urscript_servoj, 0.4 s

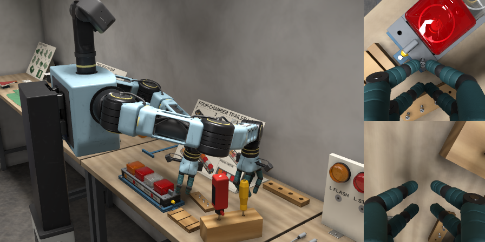R joints 78 48 -95 87 -97 76 24, 517 -257 966, 0 1 -100, -96 -27 0, 16, tips 19 -16 131, 19 16 131, -19 16 131, -19 -16 131. L joints 75 -7 -106 72 -91 82 139, 356 -78 923, -18 14 -97, 52 85 3, 5, tips 18 9 131, 19 -13 131, -19 -6 131, -19 8 131. Torso joints 821. Base. Camera -277 -1294 1666, 44 84 -33, 89 -46 -1
servoj([1.3644, 0.8439, -1.6533, 1.5115, -1.6946, 1.3229, 0.4113]) # right
rq_move(218) # right
set_thumb([0.019, -0.016, 0.131]) # right
set_index([0.019, 0.016, 0.131]) # right
set_middle([-0.019, 0.016, 0.131]) # right
set_ring([-0.019, -0.016, 0.131]) # right
servoj([1.3164, -0.1226, -1.8439, 1.2603, -1.5880, 1.4339, 2.4342]) # left
rq_move(244) # left
set_thumb([0.018, 0.009, 0.131]) # left
set_index([0.019, -0.013, 0.131]) # left
set_middle([-0.019, -0.006, 0.131]) # left
set_ring([-0.019, 0.008, 0.131]) # left
set_torso([0.821])
set_base([0.000, 0.000, 0.0000])

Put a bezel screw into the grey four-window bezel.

servoj([1.3531, -0.0250, -1.8714, 1.4849, -1.7170, 1.3148, 2.5825]) # left
rq_move(255) # left
set_thumb([0.018, 0.006, 0.131]) # left
set_index([0.019, -0.008, 0.130]) # left
set_middle([-0.019, -0.004, 0.130]) # left
set_ring([-0.019, 0.006, 0.130]) # left
set_base([0.000, 0.000, -0.0002])
